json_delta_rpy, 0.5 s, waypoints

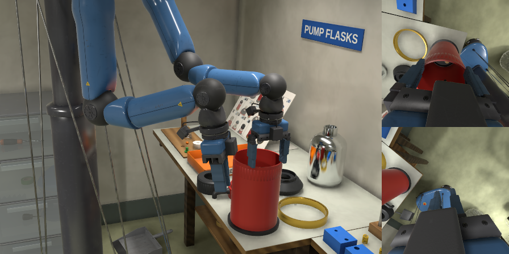R 408 -304 265, 18 -3 -98, -15 -99 0, 24. L 514 -57 232, 1 -1 -100, -86 -51 0, 94. Base. Camera 499 -1236 735, -17 93 -33, 98 19 2

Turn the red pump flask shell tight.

{"right": {"position": {"x": 2.6, "y": 0.3, "z": -1.2}, "rotation": {"roll": 0.0, "pitch": 0.2, "yaw": 0.0}}, "left": {"position": {"x": -22.4, "y": -1.3, "z": -18.4}, "rotation": {"roll": 0.9, "pitch": 0.6, "yaw": -22.7}}, "base": {"forward": 0.1, "left": 0.2, "turn_left": 0.0}}
